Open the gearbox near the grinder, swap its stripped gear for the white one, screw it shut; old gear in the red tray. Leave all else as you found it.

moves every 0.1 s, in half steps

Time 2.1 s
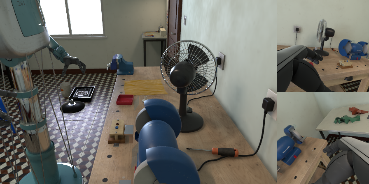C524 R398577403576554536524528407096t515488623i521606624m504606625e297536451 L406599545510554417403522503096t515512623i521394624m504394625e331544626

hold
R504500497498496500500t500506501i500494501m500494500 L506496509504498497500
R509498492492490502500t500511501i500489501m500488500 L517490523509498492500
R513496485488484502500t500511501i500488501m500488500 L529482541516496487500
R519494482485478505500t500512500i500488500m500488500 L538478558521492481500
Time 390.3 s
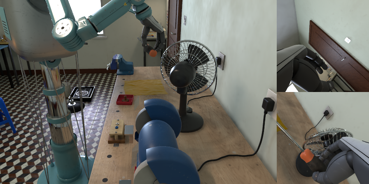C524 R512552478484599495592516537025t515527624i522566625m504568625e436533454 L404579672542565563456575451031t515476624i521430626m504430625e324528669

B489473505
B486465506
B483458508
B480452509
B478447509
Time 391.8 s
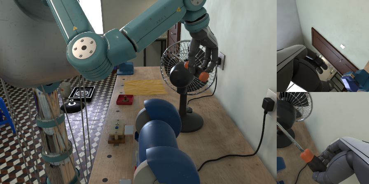C524 R544553408485599494587516546025t515527624i522566625m504568625e472533376 L416579590536565567461575447031t515476624i521430626m504430625e338528577

B489474504
B493482503
B496490502
hold
hold
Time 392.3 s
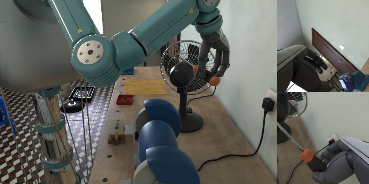C524 R549553399485599494587516547025t515527624i522566625m504568625e476533367 L419579579535565567461575447031t515476624i521430626m504430625e340529568

hold
hold
hold
hold
R500508500e500510502 L500510500e483520485
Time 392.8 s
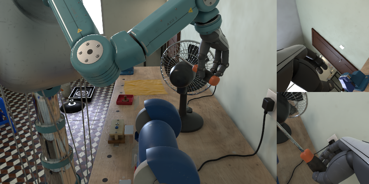C524 R548553399485599494587516547025t515527624i522566625m504568625e476533368 L419579579535565567461575447031t515476624i521430626m504430625e340528568

R498522502e501528506 L500526500e468544472
R498538500e501544506 L498540500e464560464
R500550500e499550506 L500548500e468568464
R502552500e499550506 L500552500e475566466
R500542500e501546504 L500544500e480558473
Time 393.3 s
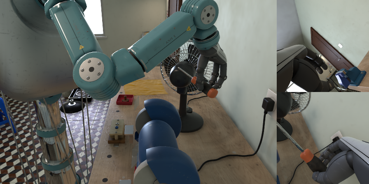C524 R548562399485599494587516547025t515527624i522566625m504568625e475544369 L419588579535565567461575447031t515476624i521430626m504430625e332544559

R500540500e501544504 L500542500e481556475
R500540500e501544504 L500542498e482556471
R500538500e503542504 L498540498e482554471
R500532500e505540503 L500532500e480554469
R498520500e507534503 L500522500e479550466
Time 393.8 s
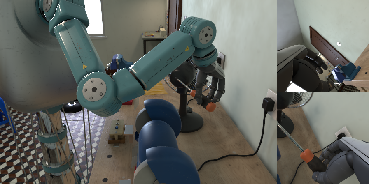C524 R548574399485599494587516547025t515527624i522566625m504568625e476556370 L419600579535565567461575447031t515476624i521430626m504430625e327559552

L500508500e481530469
R500498500 Le492510481
hold
hold
hold
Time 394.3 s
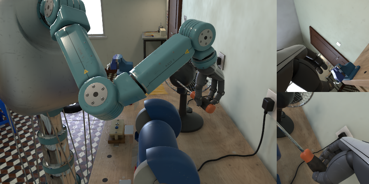C524 R548575399485599494587516547025t515527624i522566625m504568625e476558370 L419601579535565567461575447031t515476624i521430626m504430625e325563547

R513504505499496496500
R526508509498490488500
R544514514494484483500
R558522517494478481500
R571530518494474479500
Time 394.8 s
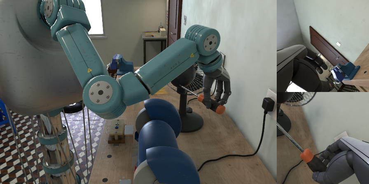C524 R558578401497599489582509556025t515527624i522566625m504568625e479557371 L419601579535565567462575447031t515476624i521430626m504430625e325563547

R577540517492474479500
R579548519492472479500
R574556522494470481500
R559566529494470483500
R542576536493468485500
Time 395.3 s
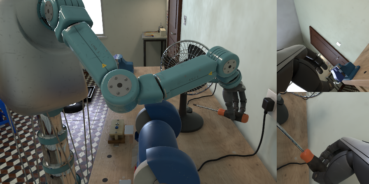C524 R578592407517597484566501575025t515527624i522566625m504568625e488556377 L419601579535565567462575447031t515476624i521430626m504430625e325563547

R519580543493468487500 L498500500
R497582547496466489500
R479578547496466491500
R472570542497468495500
R481560526500474498500
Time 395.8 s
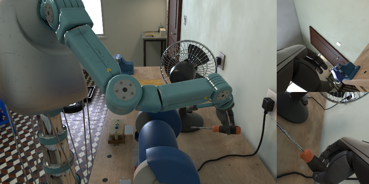C524 R578613418530594486540501592025t515527624i522566625m504568625e487562384 L419601579535565567462575447031t515476624i521430626m504430625e325563547

R494552511500482498500
R500546502
R504538499
R502522500
hold
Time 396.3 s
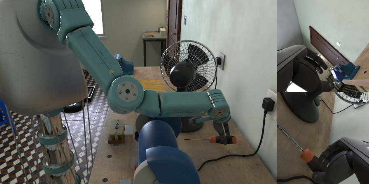C524 R577624420532594489532500595025t515527624i522566625m504568625e489564389 L419601579535565567462575447031t515476624i521430626m504430625e325563547

hold
hold
hold
R500498500500498502500
R500496500
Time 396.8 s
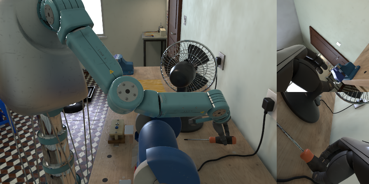C524 R577624420532594489532500595025t515527624i522566625m504568625e489564389 L419601579535565567462575447031t515476624i521430626m504430625e325563547

hold
hold
hold
R505514505501500504500
R510530508504498507500
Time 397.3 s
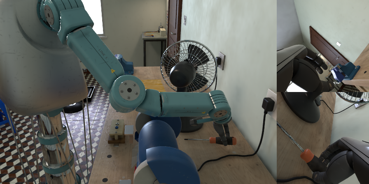C524 R578626420530595489531500595025t515527624i522566625m504568625e490564390 L419601579535565567462575447031t515476624i521430626m504430625e325563547

R510538510504498509500
R510536508502498510500
R507532507502498508500
R505528505
R500524502
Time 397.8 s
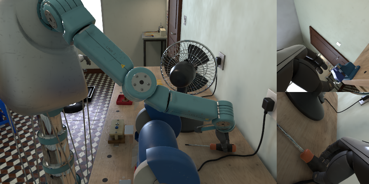C524 R580635422525597492530500595025t515527624i522566625m504568625e498561401 L419601579535565567462575447031t515476624i521430626m504430625e325563547

R500520500500500502500
R500512500
hold
hold
hold
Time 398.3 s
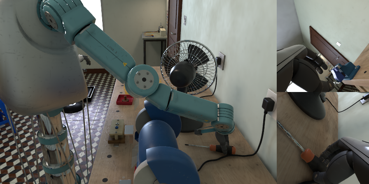C524 R580637423524597492530500596025t515527624i522566625m504568625e500560404 L419601579535565567462575447031t515476624i521430626m504430625e325563547

R500502498500500500500t501509498i499494498m500497499
Rt500499500i500500501m500499500
Ri500501500m500501500
Rt500499500i500502500m500502500
Rt500499500i500502499m500503500
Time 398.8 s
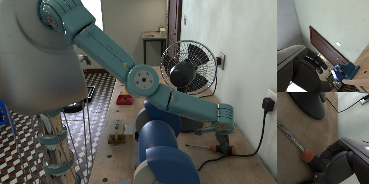C524 R580637422525597492530500596029t515525624i521568625m504569625e500560403 L419601579535565567462575447031t515476624i521430626m504430625e325563547

Rt500497500i500503500m500503500
Rt500490500i500509500m500508500
R500498500t500490500i500509500
R500488500t500493500m500506500
R500478500
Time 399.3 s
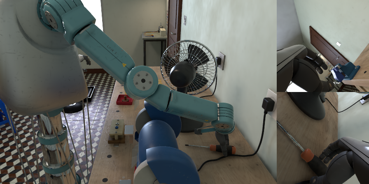C524 R580636422524597492530500596047t515515624i521578625m504578625e500560403 L419601579535565567462575447031t515476624i521430626m504430625e325563547

R498470500
R496464501
R494454499
R489444496500504498500
R485436485499512496500
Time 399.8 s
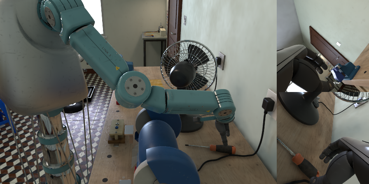C524 R578624422525596491532500595048t515515624i521578625m504578625e494562393 L419601579535565567462575447031t515476624i521430626m504430625e325563547

R479428478499518496500
R476420472499522494500
R474420471499522494500e456494444
R472418471500526500500
R470420473503528505500
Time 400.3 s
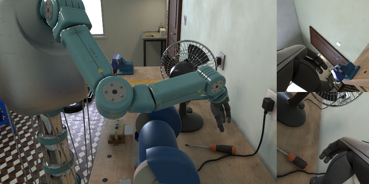C524 R571602414525596485552500586048t515515624i521578625m504578625e482560377 L419601579535565567462575447031t515476624i521430626m504430625e325563547

R469420476506530509500
R467422478507530513500
R469424480507530513500
R471430479505528513500
R478446484504522511500
